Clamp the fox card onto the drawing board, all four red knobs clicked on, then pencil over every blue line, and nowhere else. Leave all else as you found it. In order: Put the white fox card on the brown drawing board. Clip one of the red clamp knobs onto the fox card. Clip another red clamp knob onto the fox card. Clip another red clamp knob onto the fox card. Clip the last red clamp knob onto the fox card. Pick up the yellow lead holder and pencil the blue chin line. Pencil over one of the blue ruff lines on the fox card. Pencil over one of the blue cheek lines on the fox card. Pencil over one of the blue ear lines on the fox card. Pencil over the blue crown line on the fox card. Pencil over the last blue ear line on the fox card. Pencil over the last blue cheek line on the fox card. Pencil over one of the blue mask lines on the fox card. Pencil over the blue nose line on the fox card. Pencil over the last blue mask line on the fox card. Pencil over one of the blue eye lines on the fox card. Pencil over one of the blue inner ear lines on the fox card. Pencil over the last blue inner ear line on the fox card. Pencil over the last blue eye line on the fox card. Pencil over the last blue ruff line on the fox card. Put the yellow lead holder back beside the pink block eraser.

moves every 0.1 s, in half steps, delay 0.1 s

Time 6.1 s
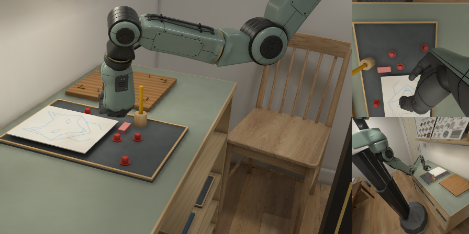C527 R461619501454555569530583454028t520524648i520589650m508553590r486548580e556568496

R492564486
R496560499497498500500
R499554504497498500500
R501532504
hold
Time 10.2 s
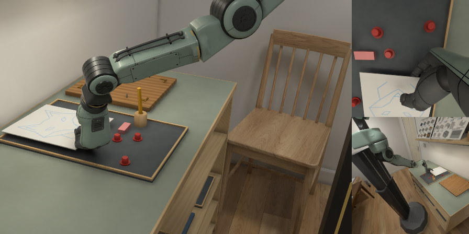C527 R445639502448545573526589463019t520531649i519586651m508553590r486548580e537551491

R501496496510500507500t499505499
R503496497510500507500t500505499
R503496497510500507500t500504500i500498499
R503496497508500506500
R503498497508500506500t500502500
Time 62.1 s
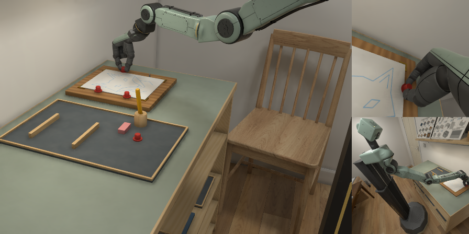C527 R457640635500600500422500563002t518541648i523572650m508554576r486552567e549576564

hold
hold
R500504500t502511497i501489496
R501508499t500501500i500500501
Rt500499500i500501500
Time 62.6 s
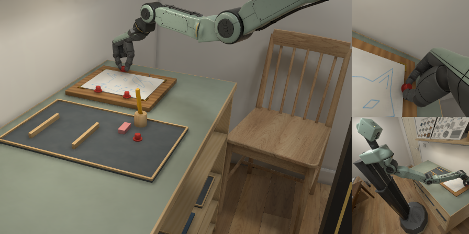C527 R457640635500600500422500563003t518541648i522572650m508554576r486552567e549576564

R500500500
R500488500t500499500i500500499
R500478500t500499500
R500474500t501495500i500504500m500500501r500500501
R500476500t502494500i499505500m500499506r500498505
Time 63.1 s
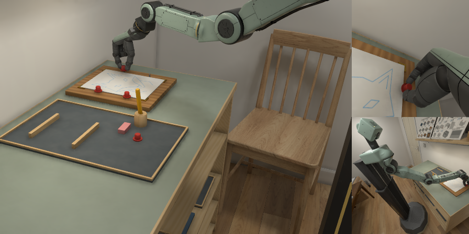C527 R457638635500600500422500563006t517539649i522575650m508554576r486552567e549576563

R500486500i498504500m500500507r500499506
R500496500t501498500i499501500m500500507r500499506
Ri499499500m499500507r500499506
Rm499499506r500498505
Rt500502500i500498500m500499505r500498505
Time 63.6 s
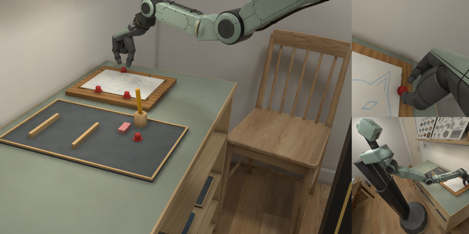C527 R457635635500600500422500563013t519534649i521579650m508553586r487550576e549576563

Rt500505500i500494500
hold
Rt500504500i501494500
Rt500504500i501494500
Rt500504500i501494500
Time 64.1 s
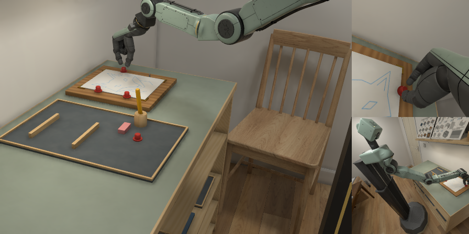C527 R457635635500600500422500563004t519539649i521572651m508552590r487548580e549576563

Rt500504500i501494500
Rt500504500i501494500
Rt500504500i500495499
Rt500504500
Rt500504500
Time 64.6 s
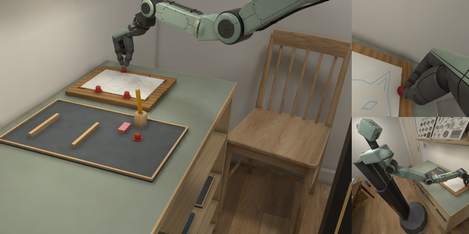C527 R457635635500600500422500563000t520545649i522563650m508552590r487548580e549576563

R500504500t500505500
R500510500t500503499i500497499
R500514500t500505498i501494498m500500496r500500496
R500514500t500503499i501495499
R500518500m500500496
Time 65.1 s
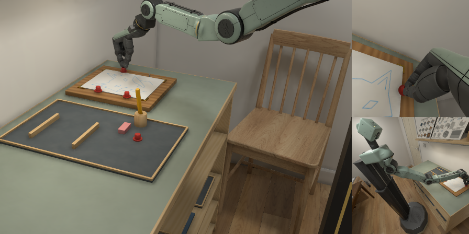C527 R457637635500600500422500563000t519548648i522563650m508552588r487548578e549576564

R501526499t501506498i501493498m500500497r500501497
R503532497r500501499
R503538497
R504540496m500500501
R504536496
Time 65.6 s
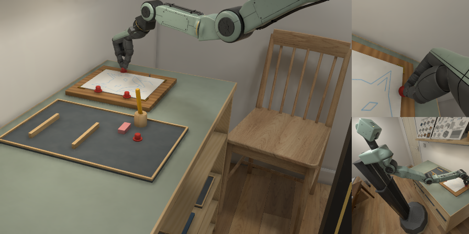C527 R456638635498600501422498563000t519546649i523561650m508552584r487549575e548575564

R506522497
R506508497
R503494497
R503484497r500500501
R503484497t501507498i501494498
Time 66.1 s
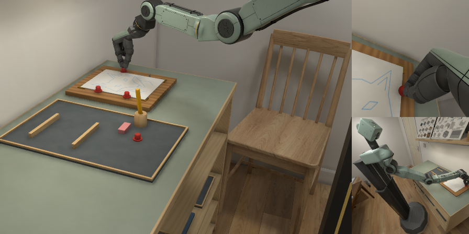C527 R457637635500600500422500563000t519547648i522561650m508552585r487549575e549577563

Rt501508498i501493498
Rt501509497i501492497m500500499r500500499
Rt501510497i502490497
R499500501
Rt501504498i501497498m500500501r500500501
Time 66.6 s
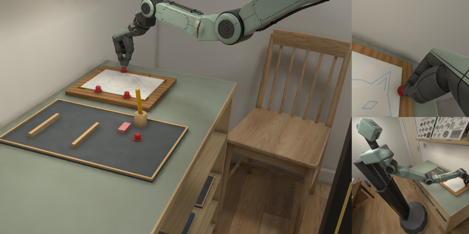C527 R457635635500600500422500563000t519547648i523561650m508552584r487549575e549576563

Rt500493500i498509500m500500504r500499503
Rt500486500i497518500m500500505r500499505
Rt500486501
Ri499511500
hold
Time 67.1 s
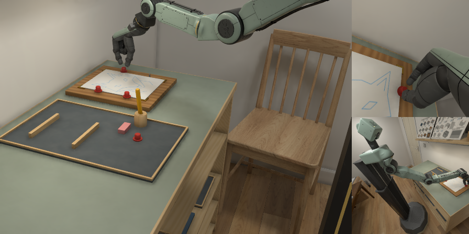C527 R457635635500600500422500563011t519534649i521577650m508552589r487548580e549576564

hold
R500502500
R500510500
R500520500
R500524500
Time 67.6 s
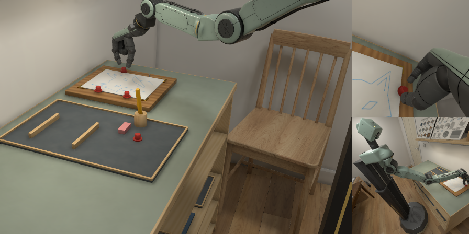C527 R457637635500600500422500563014t519532649i521580650m508552589r487548580e549576564

R500520500
R500514500
R500508500
R500504500
hold
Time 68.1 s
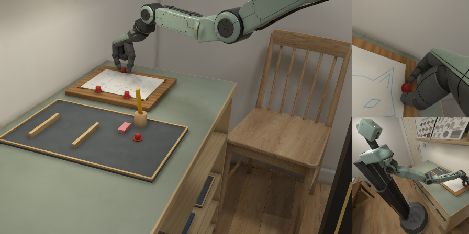C527 R457641635500600500422500563014t519532649i521580650m508552589r487548580e549576564

hold
Rt500506499i500498500
Rt500507499i500496500
Rt500506500
Rt500503500i500496500
Rt500503500i500496500
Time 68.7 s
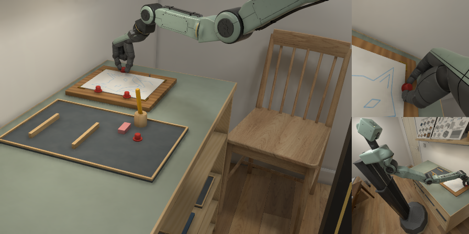C527 R457641635500600500422500563006t520539649i521576650m508552589r487548580e549576564

Rt500504500i500496500
Rt500501500i501495500
Rt501504499i501495499r500500499
Rt501510497i502490497m500500497r500500497
Rt501515495i502486495m500500496r500500496
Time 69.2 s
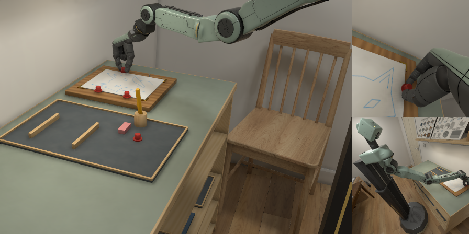C527 R457641635500600500422500563003t520540649i521573650m508552589r487548579e549576564

Rr500500496
Rt502515495i502485495m500500496r500500496
R501498499m500500496r500500497
R500496500t502514496m500500496r500501497
R500494500m500500496r500501497
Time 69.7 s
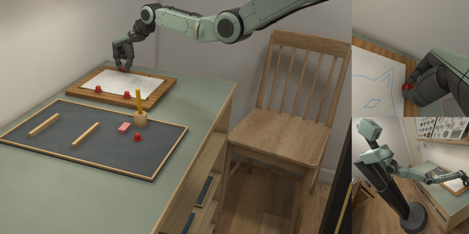C527 R457641635500600500422500563001t519542648i521573650m508552582r487549573e549576564

hold
Rm500500496r500501497
hold
hold
R500498500m500501498r500501498
R500494500
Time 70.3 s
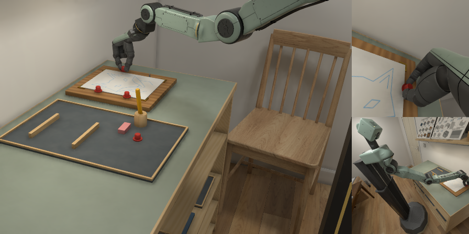C527 R457640635500600500422500563002t519542648i521573650m509553577r487550569e549576564

hold
hold
hold
R500506500t502511497i502489497r500501500
R501508499t501504499i501496499r500501500
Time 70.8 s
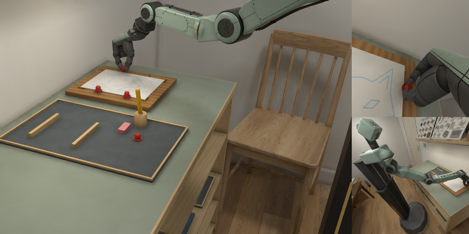C527 R457640635500600500422500563002t519542648i521573650m509554576r487551567e549576564

Rt500499500i500501500r500499500
R500500500r500499500
R500490500t500499500
R500478500t500499500i500500499
R501474501t500497500i499503500
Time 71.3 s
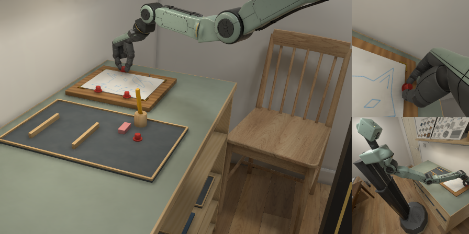C527 R457639634500600500422500563005t519540648i521575650m509554576r487551567e549576563

R501476501t500495500i499505500
R500486500i499504500m500500502r500500501
Ri500501500m500499506r500498506
Rm500499507r500497508
Rm499499509r500498508
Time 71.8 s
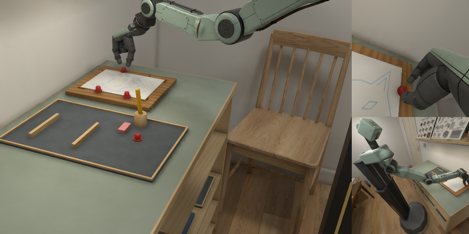C527 R457635635500600500422500563012t519535648i520579650m509553579r487549571e549576563

Rt500502500i500498500m499500509r500500507
Rt500505500i500495500
hold
Rt501504500i501495500
Rt501504500i501495500
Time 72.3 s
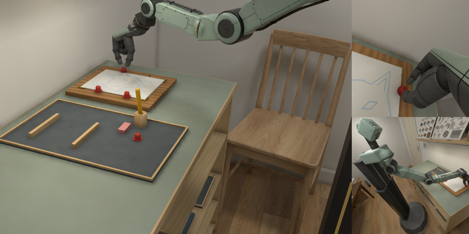C527 R457635635500600500422500563005t519539648i521574650m508552590r487549579e549576563

Rt500503500i500495500
Rt500503500i500495500
Rt500504500i501495500
Ri501494500
Rt500504500i501494500
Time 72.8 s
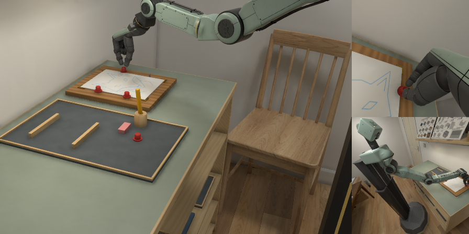C527 R457635635500600500422500563000t520544649i522567651m508552590r487549579e549576563

Rt499504500
R500504500t500504500
R500510500t500501500
R500512500t500504498i500494498m500500498r500500499
R500514500m500500496r500500497
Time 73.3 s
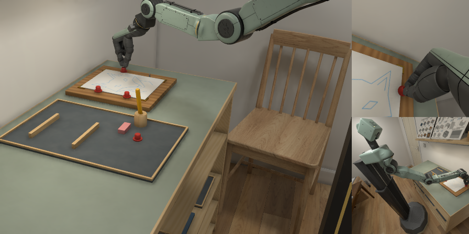C527 R457637635500600500422500563000t520547649i522563651m508552590r487549579e549576564

R500520500r500500496
R501530499t501507499i501493498m500500496
R503540497t501507498m500500498
R504548496t501508498i501494498
R504548496t501509497i501493497
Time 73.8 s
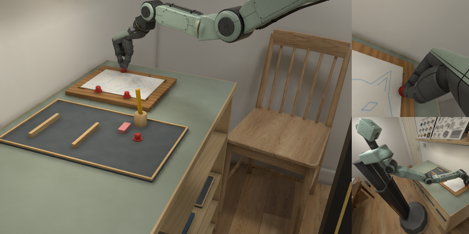C527 R456638635498600501422498563000t519546649i523560650m508552584r487549575e548575564

R504544496t501510497i501492497r500501499
R504526496t501511497i501491497
R506506494t502512496i502490496m500500499
R504492496t501512496i502488496r500500499
R503482497i502487495
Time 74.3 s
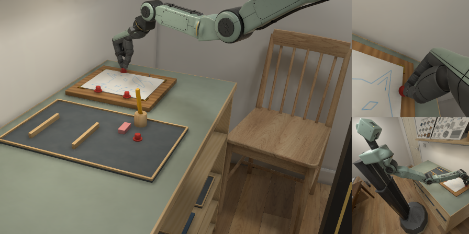C527 R457638635499600500422499563000t519548648i523562650m508552584r487550575e549577563

R501482499t501506498i501492497
Rt501508498
Ri501491497
Rt502510497i502490497
hold
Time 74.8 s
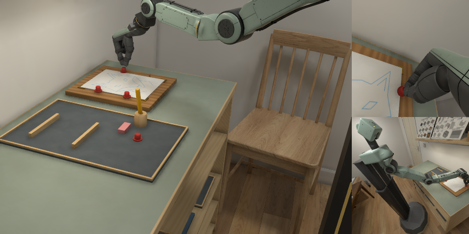C527 R457635635500600500422500563000t519548648i522562650m508552583r487549574e549576564

R501498499t501504498i500496498m500500501r500500501
Rt500493499i498509500m500500504r500499504
Rt500486500i497522502m500500506r500499506
Rt500486500i498518500
hold
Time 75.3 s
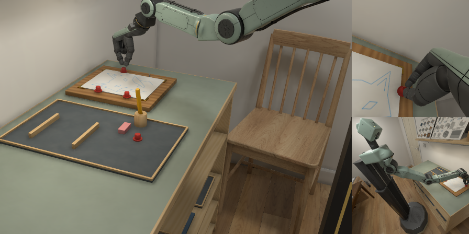C527 R457635635500600500422500563006t519538648i521575651m508552588r487548579e549576563

hold
Rt501499501
R500502500
R500510500
R500520500
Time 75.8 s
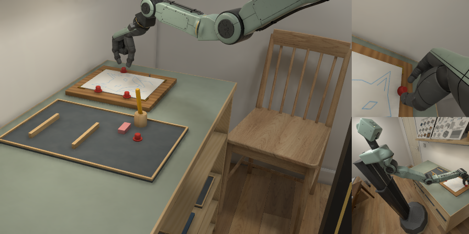C527 R457636635500600500422500563015t520532649i521580650m508553589r487548580e549576563

R500524500
R500522500
R500514500
R500508500
hold
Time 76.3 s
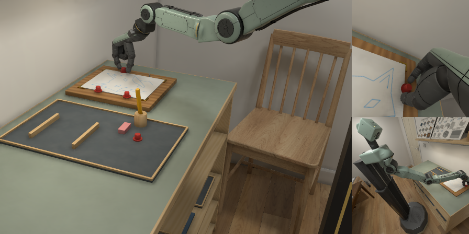C527 R457641634500600500422500563015t520533649i521580650m508553589r487548580e549576564

hold
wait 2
Rt500505500i500498501
Rt500506500i500497501
Rt500506500i500495500
Rt500505500i501493500
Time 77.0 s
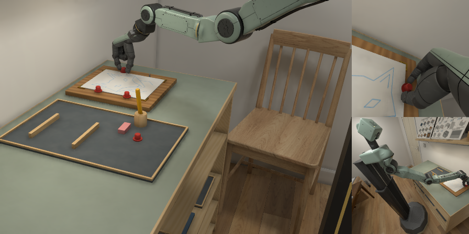C527 R457641634500600500422500563009t520537649i521578651m508552589r487548580e549576564

Rt500505500i501493500
Rt500505500i501494500
Rt500503499i501495498
Rt500508497i501489496m500500498r500500498
Rt501514495i502484494m500500496r500500496
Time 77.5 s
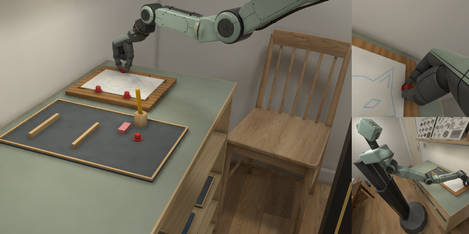C527 R457641635500600500422500563003t520541649i521573651m508553589r487548579e549576564

Rt501515495i502483495
Rm500500496r500500496
Rm500500496r500500497
R501498501m500500496r500500497
R501496501m500500496r500501497
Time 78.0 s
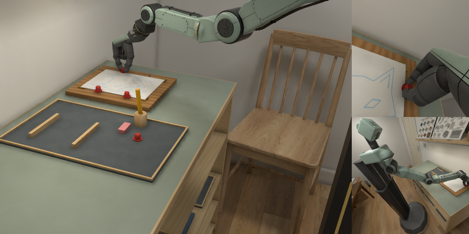C527 R457641635500600500422500563002t520542649i521573651m508553583r487549573e549576564

R500494500
Rm500500496r500501497
hold
Ri503484494m500500497r500501497
Rm500501498
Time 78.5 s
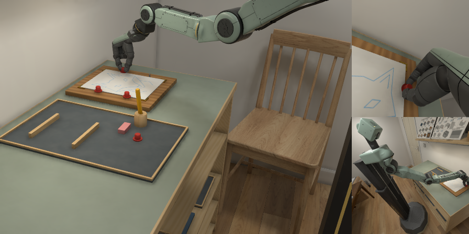C527 R457641635500600500422500563002t520542649i521572651m508553577r487550569e549576564

Rt500507498i501492498m500500499r500500499
R503498500t500501500i499500500m500500501r500499502
R503480494t500499500i499501500
R504448484500498500500r500500501
R509438463500494500500t500498500i500500499
R513458436499490499500t500496500i500503500m500500502r500499504
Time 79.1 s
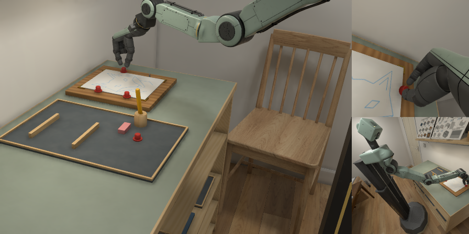C527 R458632631499600501421499561004t520540649i521574650m508553578r487550570e551580561

R514476421499488499500t500493500i499506500m500497505r500499506
R517480410499486499500t500491500i499508500m500499508r500499507
R521478394499482499500i499505500m500501506r500500505
R523478384499480499500m500501505r500500504
R523478378497480497500t500499500
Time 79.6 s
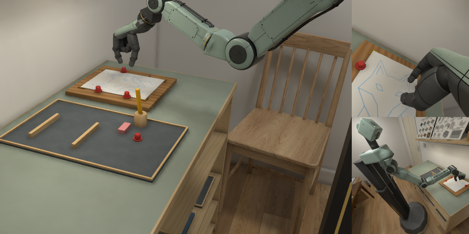C527 R463624605499600501413498549017t519531649i520582650m508553586r487549578e559594547

R524476377497480497500m500500503
R523476378497480497500
R523476378497480497500m500500502
R524476377499480499500
R524476377499480499500
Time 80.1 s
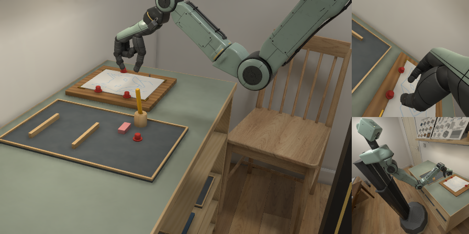C527 R469617571499600501405499532017t519530649i520582651m508552589r487549580e567603533

R524476377497480497500
R524476377497480497500
R523476378497480497500
R523480378497480497500
R523486381499480499500
